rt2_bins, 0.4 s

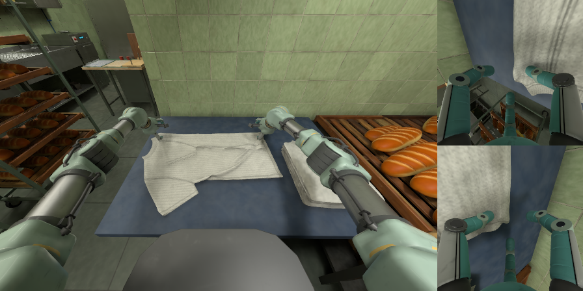R 805 -253 45, 62 0 -79, 70 -47 54, 63, tips 0 -40 146, 34 20 146, -34 20 147. L 804 357 44, 62 0 -79, -70 -47 -54, 62, tips 0 39 147, 34 -20 147, -34 -19 147. Base. Head 0 42. Camera 112 0 562, 74 0 -67, 0 -100 0

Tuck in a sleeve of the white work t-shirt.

0 132 128 136 128 126 128 141 128 128 128 128 128 128 128 128 128 132 128 136 128 126 128 143 128 128 128 128 128 128 128 128 128 128 128 128 128 128
